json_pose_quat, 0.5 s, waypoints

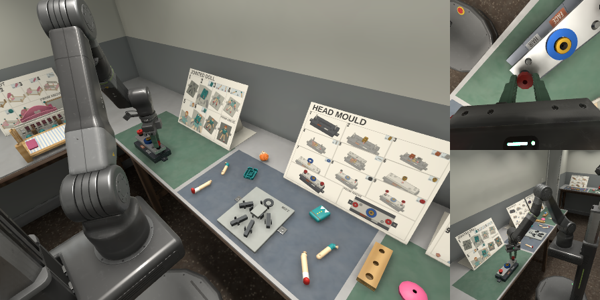R 379 367 86, 0 1 -100, 63 78 1, 28. Base. Camera 35 -532 687, 50 62 -60, 72 -69 -11
{"arm": {"position": [0.379, 0.367, 0.086], "rotation": [0.001, -0.334, -0.943, -0.004], "gripper": 0.028}, "base": [0.000, 0.000, 0.000]}

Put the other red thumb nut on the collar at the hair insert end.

{"arm": {"position": [0.379, 0.366, 0.084], "rotation": [-0.001, -0.742, -0.670, -0.004], "gripper": 0.000}}
